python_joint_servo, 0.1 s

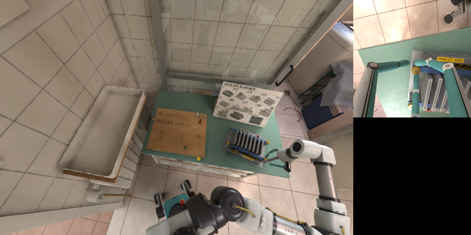R joints 106 137 -90 103 -95 97 127, 108 -667 80, 0 0 -100, 95 31 0, 28, tips 0 -14 199, 12 7 199, -21 26 203. Torso joints 245. Base. Camera 152 -37 992, 47 -18 -86, -36 -93 -1
arm.servo_j([1.847, 2.399, -1.563, 1.793, -1.656, 1.694, 2.213])
arm.gripper.move(0.028)
arm.move_thumb(0.000, -0.014, 0.199)
arm.move_index(0.012, 0.007, 0.199)
arm.move_middle(-0.021, 0.026, 0.203)
torso.move(0.245)
base.move(0.000, 0.000, 0.000)

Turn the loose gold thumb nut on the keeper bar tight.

arm.servo_j([1.848, 2.397, -1.560, 1.795, -1.651, 1.695, 2.208])
arm.gripper.move(0.033)
arm.move_thumb(0.000, -0.015, 0.199)
arm.move_index(0.012, 0.007, 0.200)
arm.move_middle(-0.017, 0.029, 0.202)
base.move(0.000, 0.000, 0.001)
